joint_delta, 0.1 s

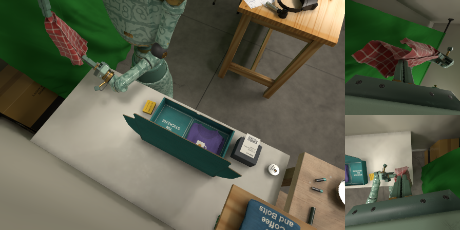R joints 125 30 -85 104 144 -122 -72, 437 -109 1324, 34 -1 -94, 14 -99 6, 2. L joints 19 -6 -17 72 150 -91 15, 421 -67 1073, -1 -85 53, 1 53 85, 2. Torso joints 415. Base. Camera 792 599 1864, -36 -17 -92, -46 89 2

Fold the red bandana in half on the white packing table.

R499502501503497504505499 L506501501493503491494498
